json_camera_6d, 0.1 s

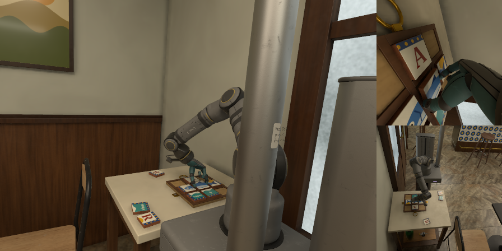R 54 247 897, 19 95 -24, 83 -2 56, 34, tips 14 8 104, 13 70 105, 6 38 52. Base. Camera 405, 8 -99 -15
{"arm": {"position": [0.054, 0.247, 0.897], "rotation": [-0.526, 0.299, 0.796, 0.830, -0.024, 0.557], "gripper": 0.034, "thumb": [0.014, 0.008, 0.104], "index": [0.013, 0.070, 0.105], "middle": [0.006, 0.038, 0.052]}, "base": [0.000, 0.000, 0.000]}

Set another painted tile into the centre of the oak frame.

{"arm": {"position": [0.055, 0.250, 0.896], "rotation": [-0.526, 0.301, 0.796, 0.830, -0.024, 0.557], "gripper": 0.019, "thumb": [0.011, 0.020, 0.103], "index": [0.014, 0.058, 0.104], "middle": [0.006, 0.038, 0.052]}, "base": [0.000, 0.000, 0.000]}
